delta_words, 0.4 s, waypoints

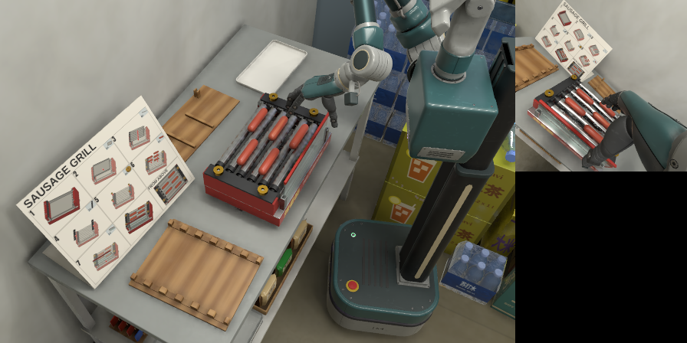R 145 919 886, -5 100 -1, -95 -4 32, 96, tips 15 -13 123, 21 106 124, 4 107 126, -13 107 122, -27 101 104. Base. Camera 1196, 1 79 61, 100 -1 0

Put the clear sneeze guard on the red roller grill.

done
